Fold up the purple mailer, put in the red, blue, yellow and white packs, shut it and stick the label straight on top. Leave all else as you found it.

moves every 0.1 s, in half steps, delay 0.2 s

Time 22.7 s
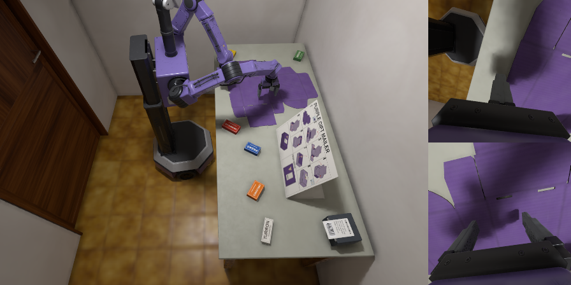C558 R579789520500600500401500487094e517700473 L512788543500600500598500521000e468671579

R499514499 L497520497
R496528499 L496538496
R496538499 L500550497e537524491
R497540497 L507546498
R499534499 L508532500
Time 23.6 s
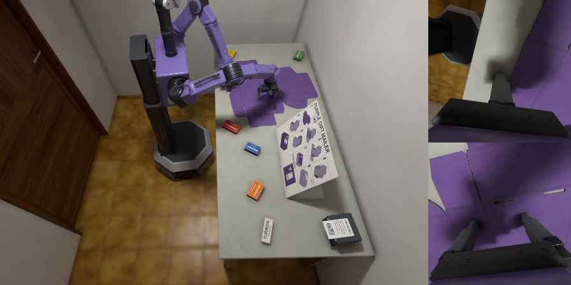C558 R578796519500600500401500487094e519703474 L512797542500600500598500522000e475675577

L524506504
L520506503
hold
hold
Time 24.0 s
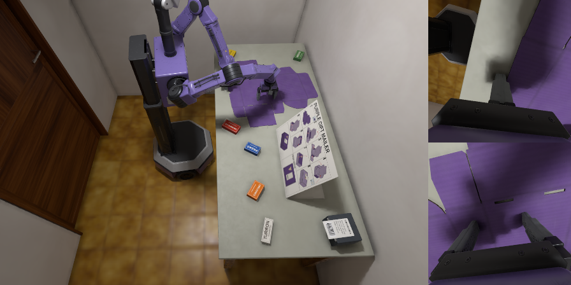C558 R578796519500600500401500487094e519704474 L515797543500600500598500521000e477676577

R499530499 L510504501
R499532499 L508502500497500500500
L508498500487500499500
L506494500473500496500
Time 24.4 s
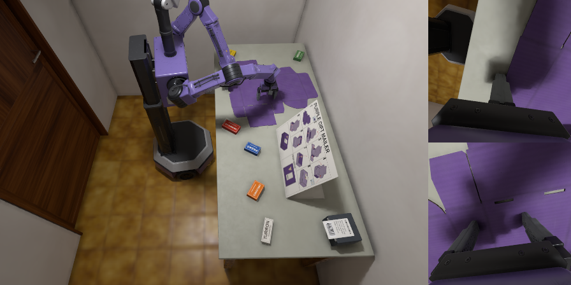C558 R578796519500600500401500487094e519704474 L515797543500600500598500521000e477676578

L507492498463500495500
L508492500460504495500
L509494503463510492500
L509492503469516489500
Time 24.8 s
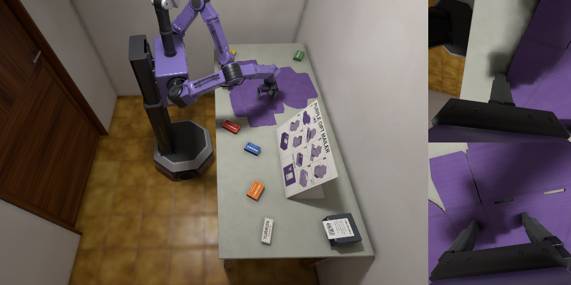C558 R578796519500600500401500487094e519704474 L515795543502598479598502520000e478677591

L509490503480522483500
L507486501490522479500
L510476501500514475500
L516466501502502472500
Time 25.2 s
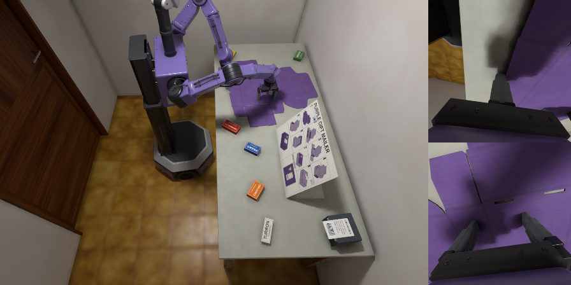C558 R578796519500600500401500487094e519704474 L515794543507594467599496509000e478678603

L524458501504494473500
L534452502504492473500
L550448504503490475500
L564450506504492476500
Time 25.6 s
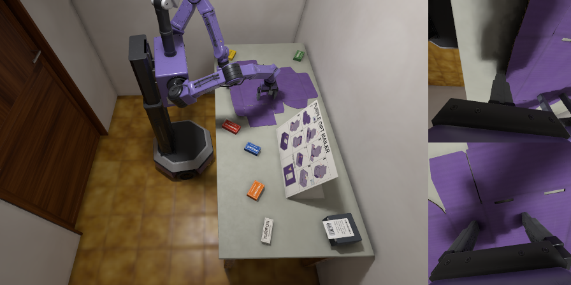C558 R578796519500600500401500488094e519704474 L518787543524592469597478510000e470671597

R497532500500498500500 L578460509503492480500
L588472513503494483500
L595492514504494490500
L594504513506494497500
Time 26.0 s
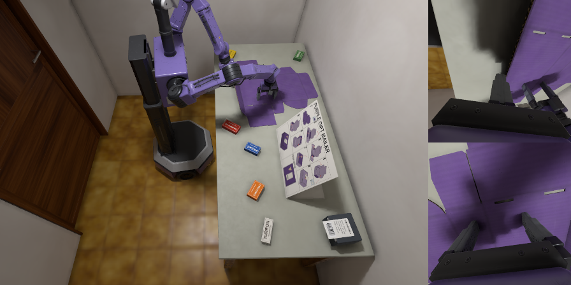C558 R578796519500600500401500488094e519704474 L529780545535589472594467513000e465668594

L588524513507496507500
L581540512509498514500
L568550510509498523500
L552552506510498527500
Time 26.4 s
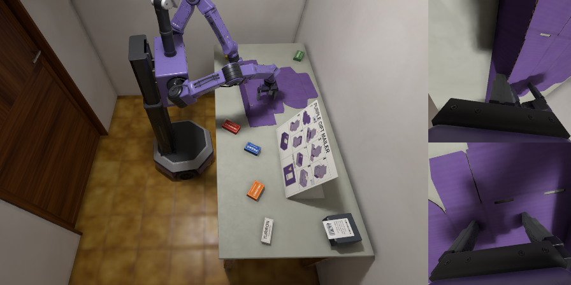C558 R578796519500600500401500488094e519704474 L543782547532592477594470514000e474674594

L533538504507498521500
L516522501504498513500
L499504499509498508500
L483490497516498513500
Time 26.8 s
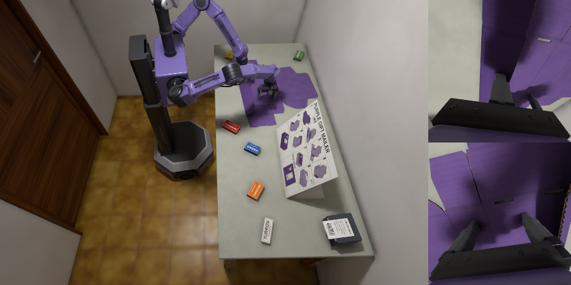C558 R578796519500600500401500488094e519704474 L547786547522596481597480514000e482681594

L469476495521496515500
L459470493523496517500
L443472489521498512500
L428480491518500507500
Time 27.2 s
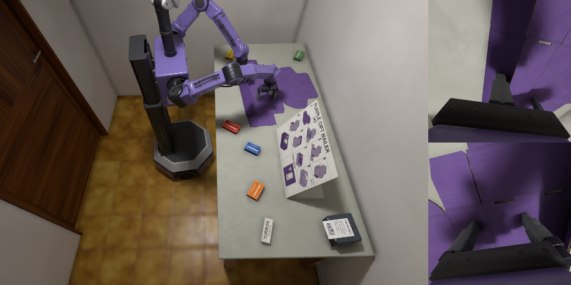C558 R578796519500600500401500488094e519704474 L542783547516598492598486514000e479677588

L417490514513500504500
L417498542506500503515
L426508565503500506500
L436516574500500508500
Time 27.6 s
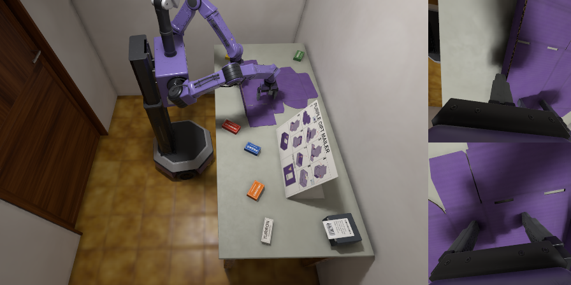C558 R578796519500600500401500488094e519704474 L527780550513599500598487513015e470671585

L447522577499500510500
L457526581500500511500
L464530582500500511500
L467532582502500513500
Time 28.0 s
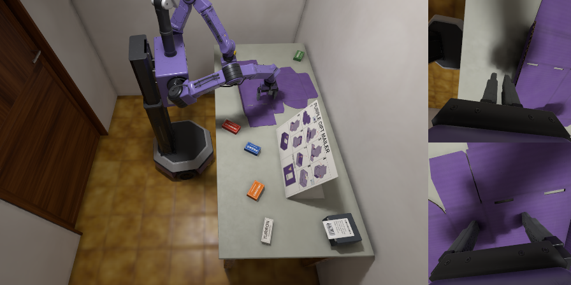C558 R578796519500600500401500488094e519704474 L518783563508600500599492513015e465668593

L470534582500500514500
L471532578502500513500
L481524557500500508500
hold
